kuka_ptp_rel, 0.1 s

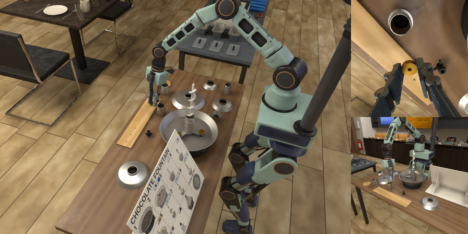R joints 17 54 23 86 -12 39 -60, 619 35 840, 8 18 -98, -91 41 0, 25. Torso joints 374. Base. Camera 166 1033 1777, 22 -69 -69, -94 -34 4

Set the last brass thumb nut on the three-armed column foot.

PTP_REL {A1 0.57, A2 -1.52, A3 1.48, A4 2.27, A5 -0.62, A6 0.33, A7 -2.72}
GRIP(20.3)
